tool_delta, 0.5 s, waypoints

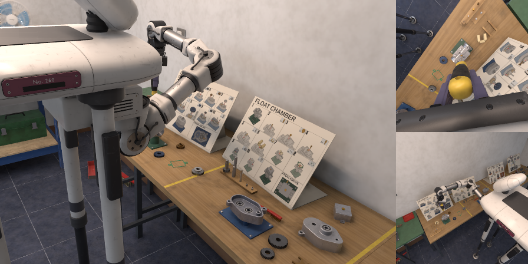R -155 458 1441, -2 100 0, -2 0 100, 31. Base. Camera 753, 2 43 90, 100 -6 0

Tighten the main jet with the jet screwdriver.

R501497504500500546491 B500500500
